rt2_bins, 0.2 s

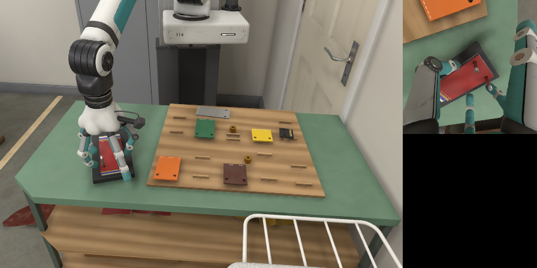R 690 -263 45, -1 0 -100, 18 -98 -1, 72, tips 0 -44 146, 110 -36 132, 25 35 146, -26 35 147, -109 -35 132. Base. Camera 1319 -119 540, -81 12 -57, 12 99 3

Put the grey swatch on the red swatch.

0 128 128 128 128 128 128 137 128 128 128 128 128 128 128 128 128 128 128 128 128 128 128 128 128 128
